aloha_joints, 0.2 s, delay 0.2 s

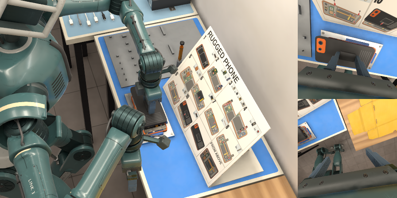R joints 105 82 -77 129 -69 110 -129, 300 -328 254, 0 0 -100, 0 -100 0, 110. L joints 78 18 -88 100 79 -91 90, 407 14 58, 0 0 -100, 15 -99 0, 47. Torso joints 354. Base. Camera 233 -949 1360, 11 60 -79, 99 -14 2
[1.358, 0.319, -1.529, 1.747, 1.372, -1.584, 1.579, 0.43, 1.840, 1.425, -1.337, 2.247, -1.212, 1.928, -2.250, 1.00, 0.354, 0.000, 0.000, 0.000]

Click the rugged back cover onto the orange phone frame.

[1.356, 0.260, -1.546, 1.698, 1.364, -1.566, 1.590, 0.36, 1.838, 1.428, -1.339, 2.248, -1.213, 1.925, -2.251, 1.00, 0.355, 0.000, 0.000, 0.000]
